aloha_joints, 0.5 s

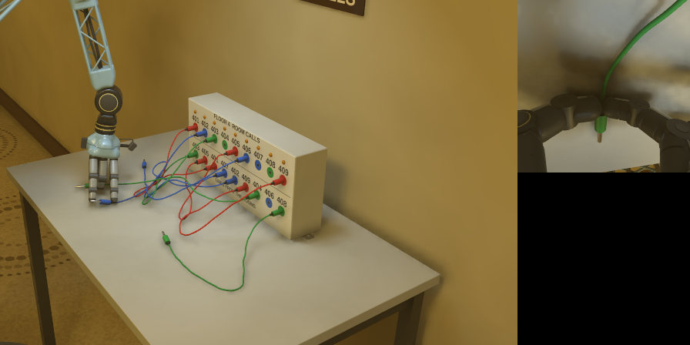R joints -35 53 -14 125 -139 -21 -100, 458 167 4, -21 -5 -98, -9 -99 7, 0, tips 0 -15 157, 30 122 159, 0 9 160, -30 112 167. Torso joints 663. Base. Camera 137 -1589 888, 40 81 -43, 90 -43 3
[-0.603, 0.917, -0.247, 2.178, -2.434, -0.363, -1.747, 0.00, 0.000, -0.015, 0.157, 0.030, 0.122, 0.159, 0.000, 0.009, 0.160, -0.030, 0.112, 0.167, 0.663, 0.000, 0.000, 0.000]

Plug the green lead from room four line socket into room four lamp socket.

[-0.626, 0.849, -0.283, 2.206, -2.458, -0.416, -1.732, 0.00, 0.000, -0.013, 0.157, 0.030, 0.114, 0.165, 0.000, 0.004, 0.158, -0.030, 0.114, 0.166, 0.663, 0.000, 0.000, 0.000]
